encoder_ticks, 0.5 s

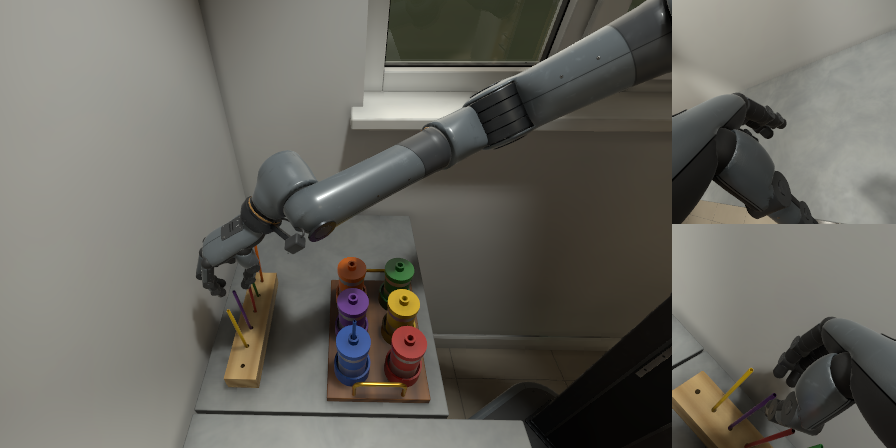R joints 17 43 -15 71 29 -44 26, 639 -488 199, 7 -2 -100, 96 -27 7, 24, tips 17 27 124, 25 67 125, 6 67 124, -13 40 66. L joints -6 11 -40 130 -18 -89 36, 429 85 303, 0 0 -100, -100 0 0, 96, tips 17 13 122, 29 -106 123, 6 -107 125, -18 -107 121. Torso joints 886. Base. Camera 661 -81 686, -35 -64 -69, -87 49 -1
2242,2535,1879,2857,2379,1545,2343,24,17,27,124,25,67,125,6,67,124,-13,40,66,1979,2175,1591,3525,1839,1037,2460,96,17,13,122,29,-106,123,6,-107,125,-18,-107,121,886,0,0,2048

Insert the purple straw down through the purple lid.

2246,2511,1867,2805,2365,1598,2333,10,17,35,124,25,59,125,6,59,125,-13,40,66,1979,2175,1591,3524,1839,1037,2460,96,17,13,122,29,-106,123,6,-107,125,-18,-107,121,886,0,0,2048
